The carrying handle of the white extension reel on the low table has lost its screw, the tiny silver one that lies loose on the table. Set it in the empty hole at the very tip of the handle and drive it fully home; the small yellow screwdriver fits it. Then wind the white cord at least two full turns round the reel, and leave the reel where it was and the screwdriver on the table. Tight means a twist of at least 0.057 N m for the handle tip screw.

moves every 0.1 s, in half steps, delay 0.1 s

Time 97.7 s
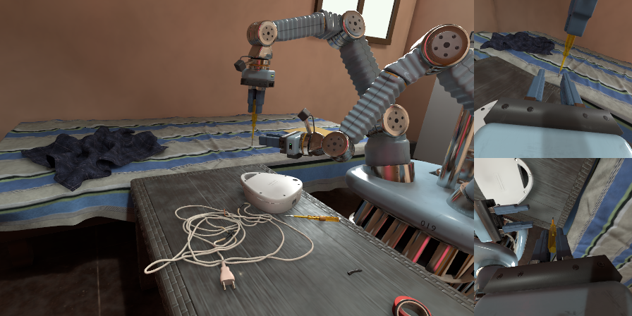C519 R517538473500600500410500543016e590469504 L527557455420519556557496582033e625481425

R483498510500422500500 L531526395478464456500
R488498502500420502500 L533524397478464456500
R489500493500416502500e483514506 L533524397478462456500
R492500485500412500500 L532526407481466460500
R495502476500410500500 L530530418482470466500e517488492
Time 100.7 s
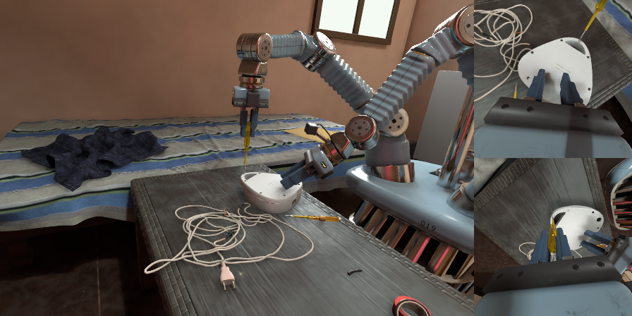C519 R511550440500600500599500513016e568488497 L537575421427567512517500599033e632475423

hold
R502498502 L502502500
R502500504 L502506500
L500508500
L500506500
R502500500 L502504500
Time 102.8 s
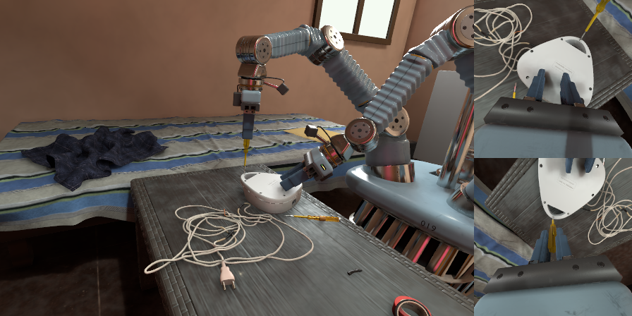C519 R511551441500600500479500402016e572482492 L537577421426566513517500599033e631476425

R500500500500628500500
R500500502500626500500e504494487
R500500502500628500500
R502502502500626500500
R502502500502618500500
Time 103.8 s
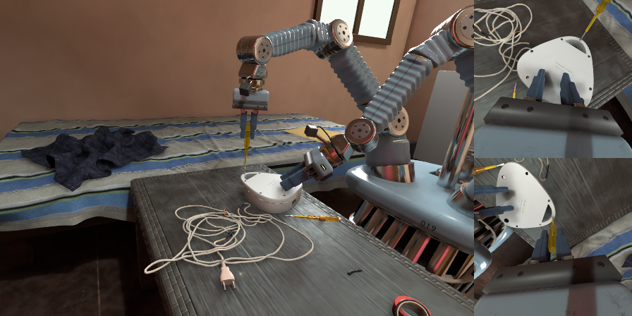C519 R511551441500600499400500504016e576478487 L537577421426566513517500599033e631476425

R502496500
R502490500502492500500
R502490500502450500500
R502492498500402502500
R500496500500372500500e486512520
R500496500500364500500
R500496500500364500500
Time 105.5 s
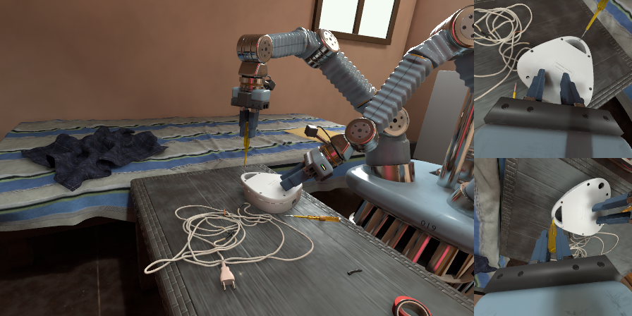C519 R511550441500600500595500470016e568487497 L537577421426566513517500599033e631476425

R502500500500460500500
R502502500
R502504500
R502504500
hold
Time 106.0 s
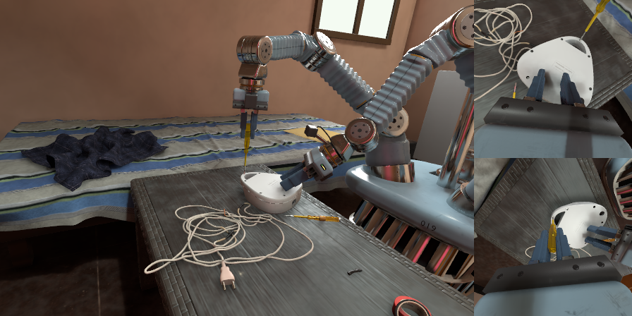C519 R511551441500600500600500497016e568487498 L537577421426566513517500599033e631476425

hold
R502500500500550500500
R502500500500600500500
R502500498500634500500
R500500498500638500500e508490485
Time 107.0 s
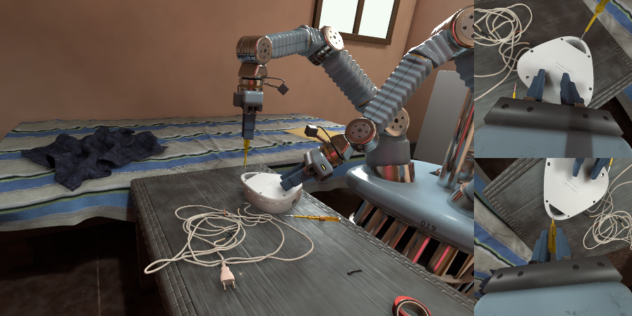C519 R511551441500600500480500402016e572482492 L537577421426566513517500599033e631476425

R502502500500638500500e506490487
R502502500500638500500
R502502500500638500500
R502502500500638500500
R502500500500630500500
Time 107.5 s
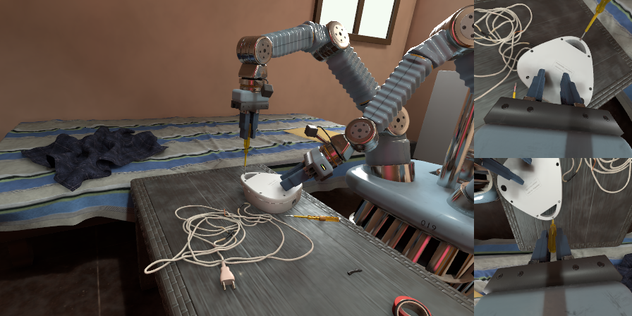C519 R511551440500600500406500465016e575479488 L537577421426566513517500599033e631476425

R502496500500586500500
R502492500500532500500
R500490500500460500500
R500492500500404500500e490512515
R500496500500372500500e486516518 L502504500
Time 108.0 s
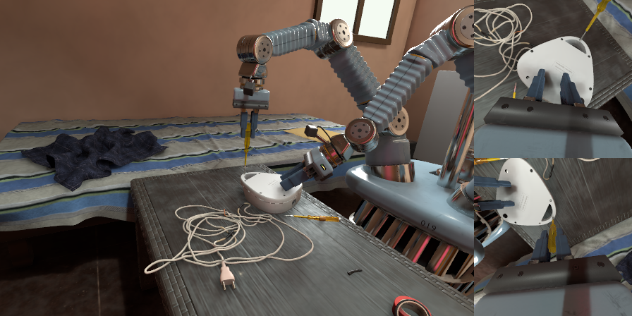C519 R511550441500600500403500474016e575479488 L537577421426566513517500599033e631476425

R502496500500364500500
R502494500500364502500
R502496500500364502500
R502498500502364500500e484516516
R502498498502362500500
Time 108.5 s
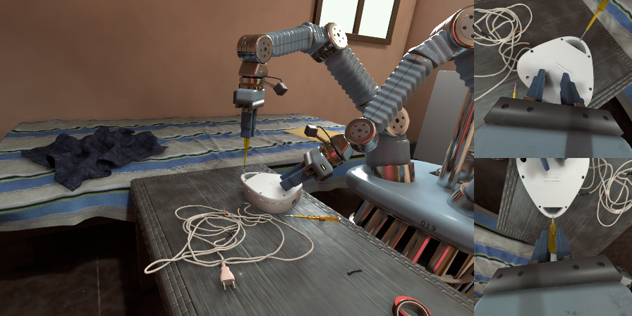C519 R512550441500600500481500402016e573481492 L537577421426566513517500599033e631476425

R500496500500364500500
R502496500500364500500
R502496500500364500500
R502498500500364500500e484522516
R500498500500364500500
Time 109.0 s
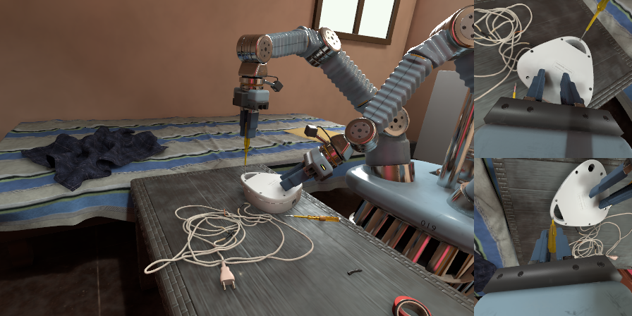C519 R512550441500600500580500440016e570485495 L537577421426566513517500599033e631476425

R500498500500372502500
R502496498500414502500
R502500500500460500500
R502502500
R502506500
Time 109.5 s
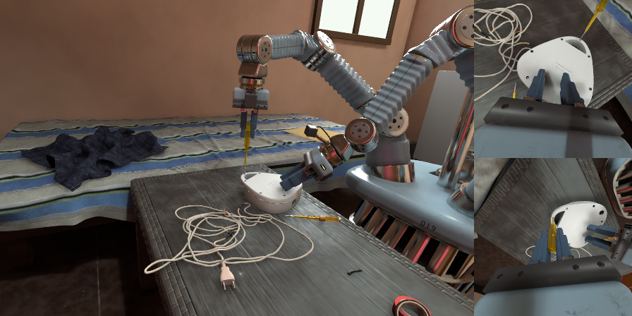C519 R511551441500600500600500497016e568487497 L537577421426566513517500599033e631476425

hold
hold
R500502500500550500500
R500502500500600500500
R500502500500632500500e508488487
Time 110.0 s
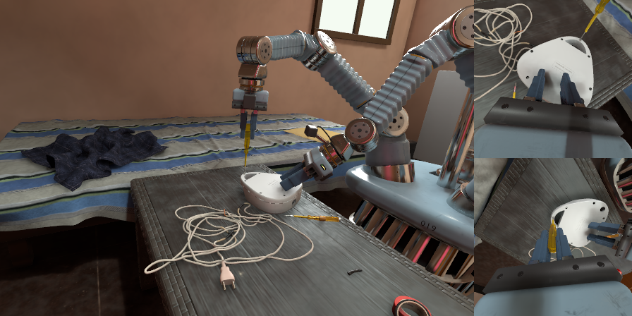C519 R511551441500600499595500468016e569486496 L537577421426566513517500599033e631476425

R500502500502636500500
R500502500502640500500
R502502500502638500500
R502502502500640500500e510488487
R502502502500640500500
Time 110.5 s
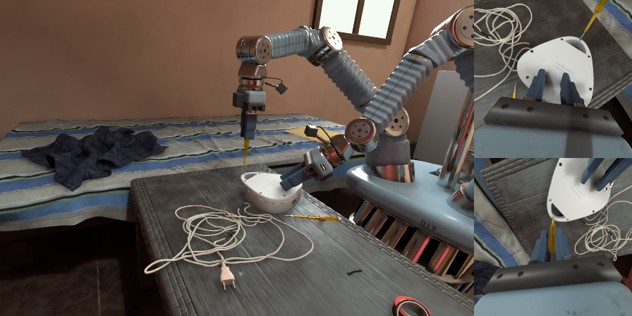C519 R511551440500600499514500401016e572483493 L537577421426566513517500599033e631476425

R502502502500640500500
R502502500502638500500
R502502500502640498500
R502502502502640498500e504494483
R502502502500640498500
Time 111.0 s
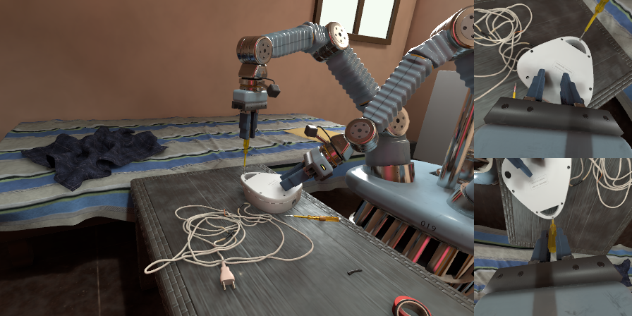C519 R511551440500600499417499445016e574480489 L537577421426566513517500599033e631476424

R502502502500630500500
R502498502502588500500
R502492500502532500500
R502492500502462500500
R502492500500406500500
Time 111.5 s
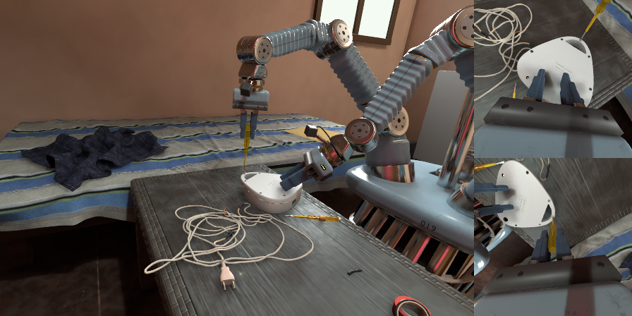C519 R511550441500600500400500493016e576478487 L537577421426566513517500599033e631476425

R502496500500374500500
R502496500500364500500e484514520
R502496500500362500500
R502496500500362500500
R502496500500364500500
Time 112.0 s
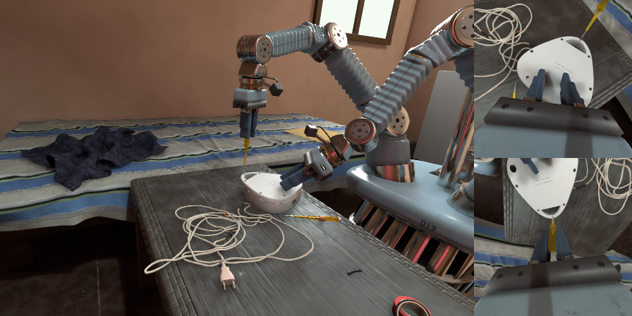C519 R511550441500600500460500409016e573481491 L537577421426566513517500599033e631476425

R502498500502364500500
R500498500500364500500
R500498500500362502500e484520516
R500496500500362502500
R502496500500362502500
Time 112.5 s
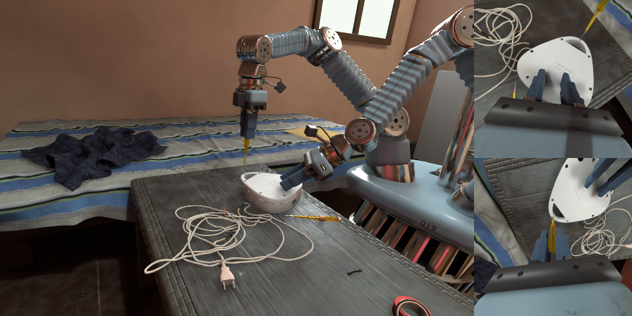C519 R511550441500600500565500424016e570484495 L537577421426566513517500599033e631476424

R502496498500364500500
R502498500502372500500
R502498500502412500500e487516510
R502500500
R502502500500492500500
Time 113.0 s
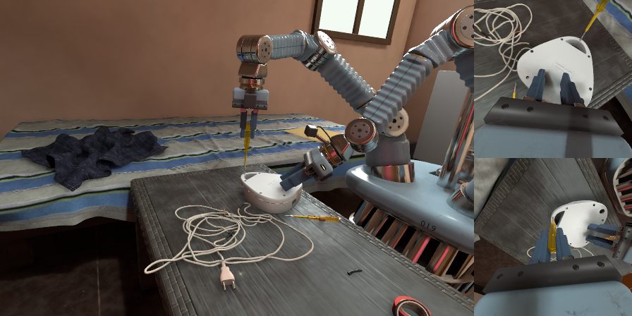C519 R511550441500600500600500497016e568487497 L537577421426566513517500599033e631476425

R502504500
R502502500
hold
hold
R502498498
R502494498
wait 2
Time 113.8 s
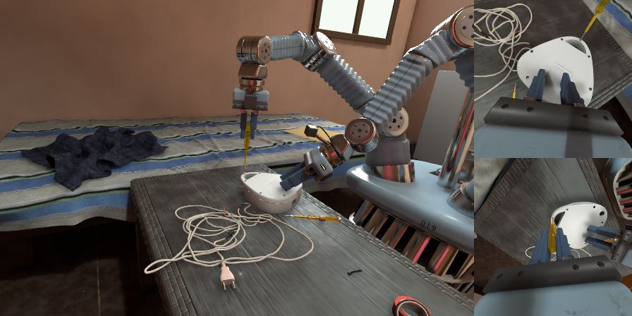C519 R511551441500600500600500497016e568488497 L537577421426566513517500599033e631476425

R500500500
R500504500
hold
hold
R502498500
R502494500
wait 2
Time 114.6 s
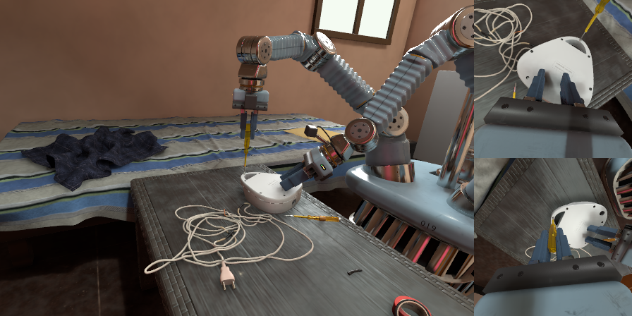C519 R511551441500600500600500497016e568487497 L537577421426566513517500599033e631476425

R502500500
R502504500
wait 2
R500498500
R500494502
hold
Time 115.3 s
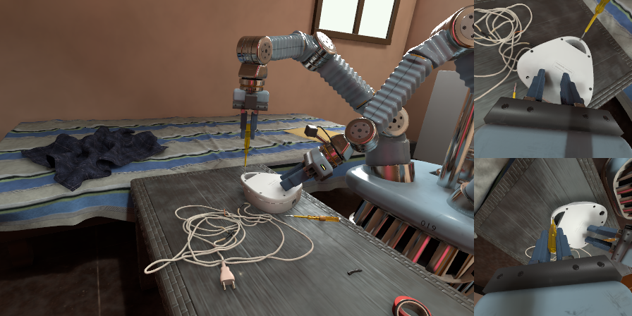C519 R511551441500600500600500497016e568488497 L537577421426566513517500599033e631476425

hold
R502500500
R502504498
hold
hold
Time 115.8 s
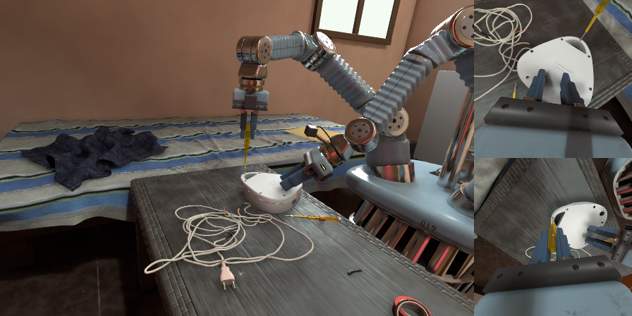C519 R511551441500600500600500497016e568487497 L537577421426566513517500599033e631476425

hold
R502496500
R502490500
R502488500
hold
hold
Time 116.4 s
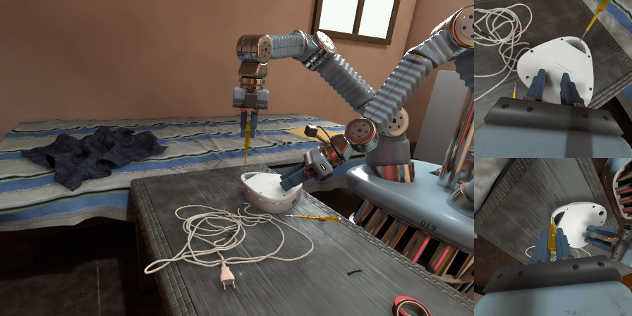C519 R512550441500600500600500497016e568487497 L537577421426566513517500599033e631476425

hold
R500498498500484500500
R500498500500470500500
R502500500500474500500
R502500500
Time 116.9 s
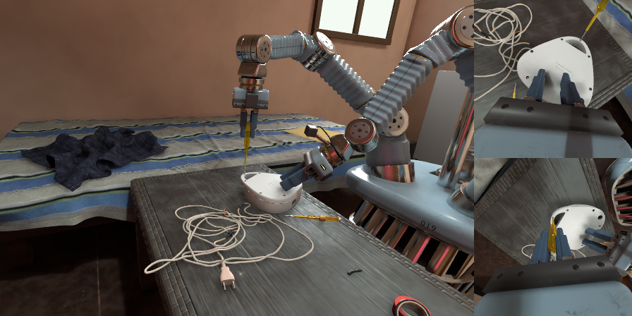C519 R511550441500600500600500510016e568488498 L537577421426566513517500599033e631476425

R502504498
R502504500
R502504500
hold
hold
R502502500500550500500
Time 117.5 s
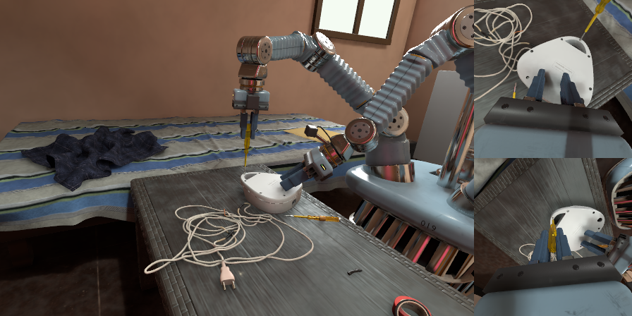C519 R511551441500600500599500511016e567488498 L537577421426566513517500599033e631476425

R502502500500600500500
R502502500500632500500e509488489
R500502500500636500500
R500502500500638500500
R500502500500638500500
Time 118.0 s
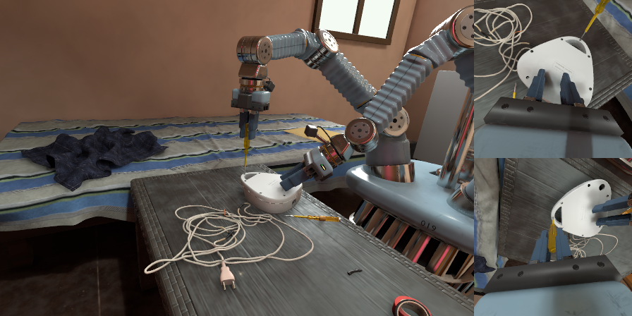C519 R511551441500600500575500433016e570484495 L537577421426566513517500599033e631476425

R502502500500640500500
R502502500500638500500e508490485
R502502500500638500500
R502502500500638500500
R502502500500638500500
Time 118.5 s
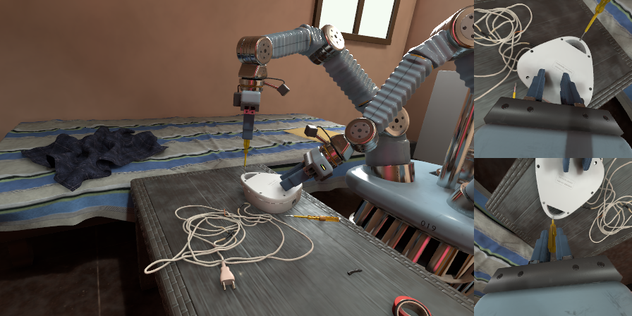C519 R511551441500600500472500404016e573481491 L537577421426566513517500599033e631476424

R502502500500638500500
R502502500500640500500
R502502500500630500500e504494485
R502496500500590500500
R500492500500534500500
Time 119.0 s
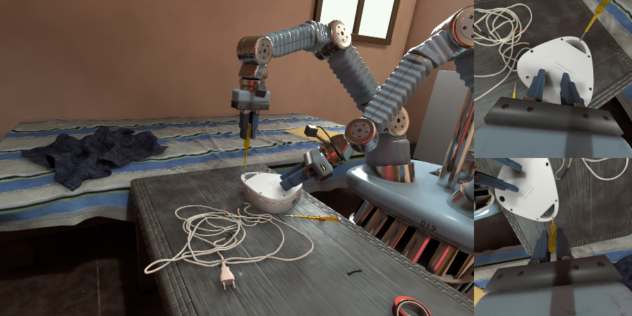C519 R511551441500600500402499479016e575479488 L537577421426566513517500599033e631476425

R502492500500462500500
R502492500502404500500
R502496500502372500500
R500496500500364500500
R500496500500364500500e484516518
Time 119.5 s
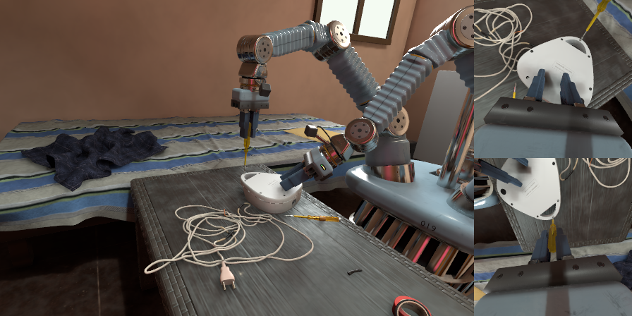C519 R512550441500600500426500433016e574480490 L537577421426566513517500599033e631476425

R502496500500364500500
R502498500500364500500
R502498500500364500500
R502498500500362500500
R502496500500364502500e486516516
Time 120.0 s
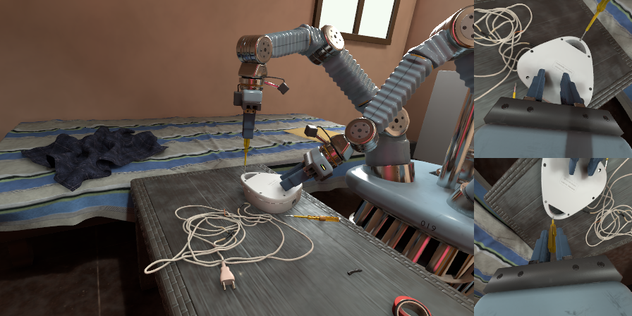C519 R511550441500600500528500404016e571483494 L537577421426566513517500599033e631476425

R502496500500364502500
R500496500500362500500
R502498498502362500500
R502498500502372500500e483522512
R502498500500414502500
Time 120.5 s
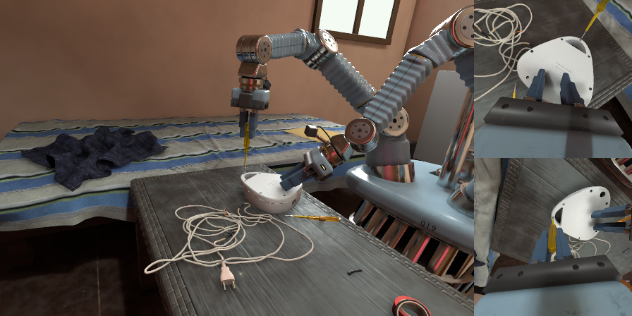C519 R511550441500600500599500483016e568487497 L537577421426566513517500599033e631476425

R500500500500460500500
R502502498
R502504500
hold
R500502502
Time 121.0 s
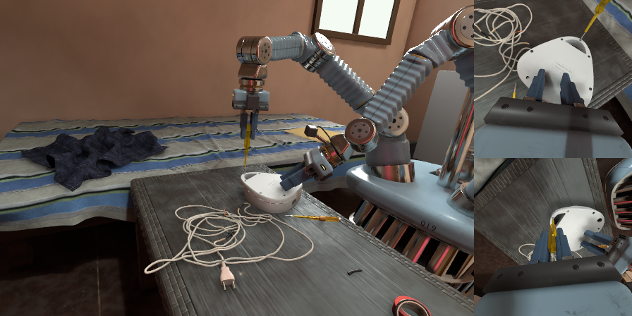C519 R512551441500600500599500511016e567488498 L537577421426566513517500599033e631476425

hold
hold
R500498500
R500494500
hold
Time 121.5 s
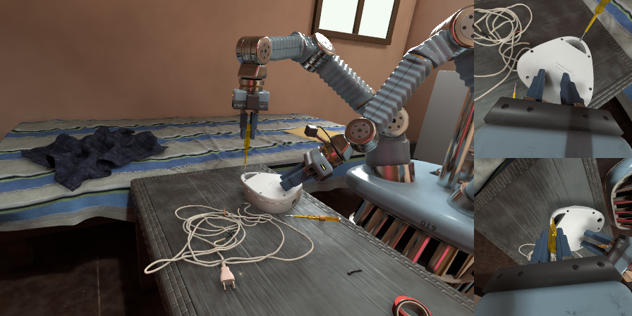C519 R511551441500600500599500511016e567488498 L537577421426566513517500599033e631476425

hold
R502498500
R502502500
R502504500
hold
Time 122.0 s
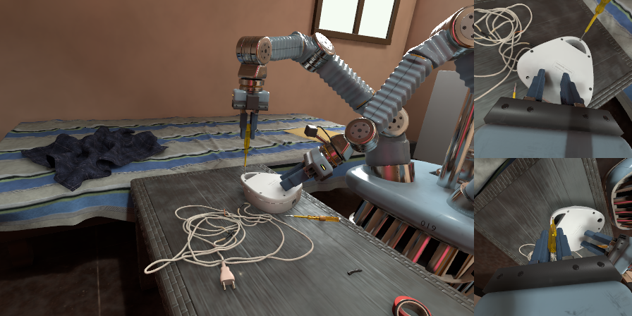C519 R511551441500600500599500511016e567488498 L537577421426566513517500599033e631476425

hold
R500502500500550500500
R500502500500600500500
R502502500500632500500
R502502500500636502500e510486487
R502502500500638500500
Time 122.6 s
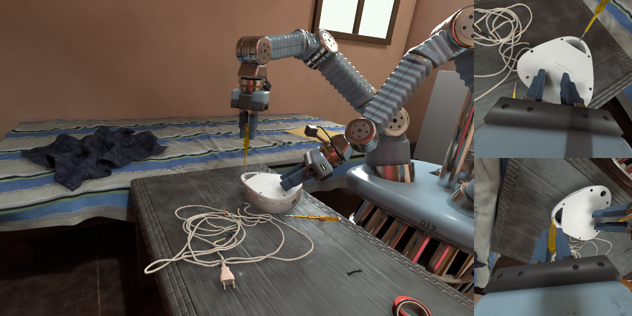C519 R511551441500600500574500433016e569485495 L537577421426566513517500599033e631476425

R500502500500638500500
R500502500500638500500
R502502500502638500500
R502504500500638500500
R502504500502640500500e506492485
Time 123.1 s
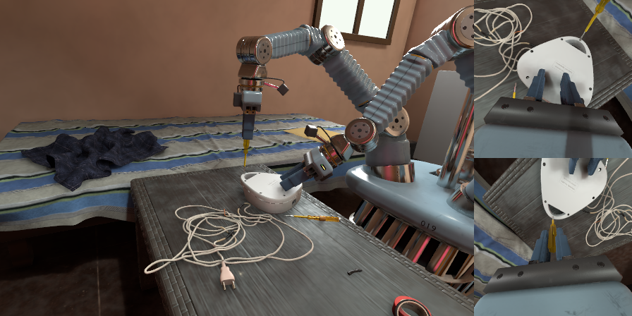C519 R511551441500600499473499404016e573481492 L537577421426566513517500599033e631476425

R502504500500640500500
R502504500500638498500
R502504502500638498500
R502502500502630498500
R504498499502590500500
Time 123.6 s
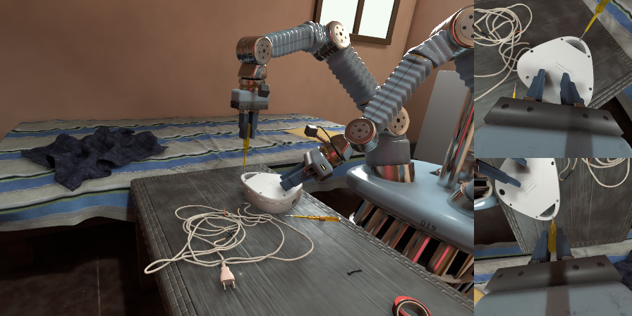C519 R511551441500600499404500472016e575479488 L537577421426566513517500599033e631476425

R504494499502532500500
R504492499500460500500
R502492500500404500500e488510516
R502496500500374500500
R500498500500366500500
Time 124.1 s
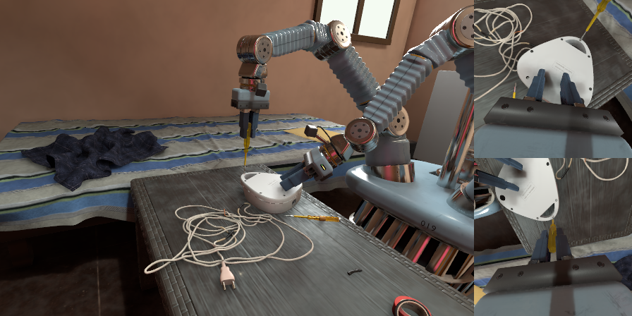C519 R511550441500600500419500442016e574480489 L537577421426566513517500599033e631476425

R502496498500364500500
R500496500500364500500
R502496500500364500500
R500498500500364500500e484518518
R502498500500364502500
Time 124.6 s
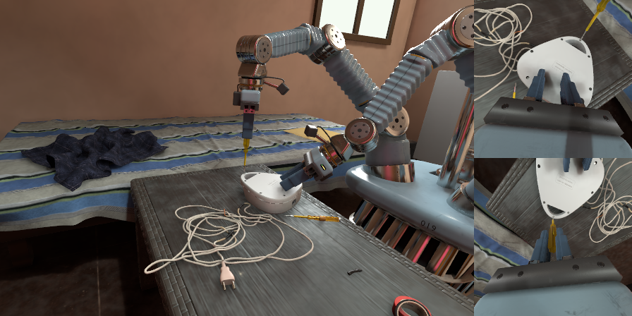C519 R511550441500600500528500404016e572482493 L537577421426566513517500599033e631476425

R502498500500362502500
R502496500502362502500
R502496498502364500500e483522512
R502496498502364500500
R502498500500372500500
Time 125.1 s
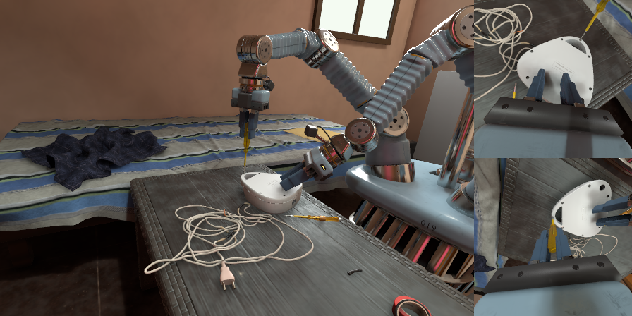C519 R511550441500600500596500472016e568486497 L537577421426566513517500599033e631476425

R502498500500412500500
R500500500500460500500
R502502500
R502504500
R502504500
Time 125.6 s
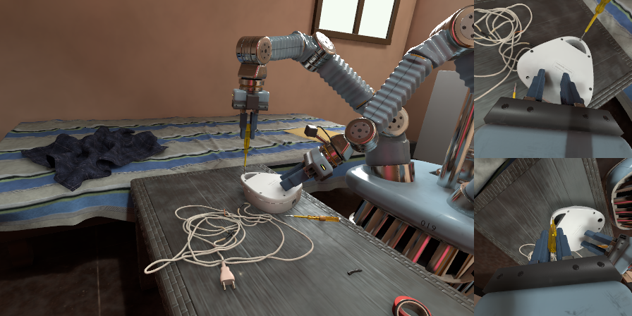C519 R511551441500600500599500511016e568487498 L537577421426566513517500599033e631476425

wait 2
R502498500
R502494500
hold
R502496500
R502500500
R502504500
hold
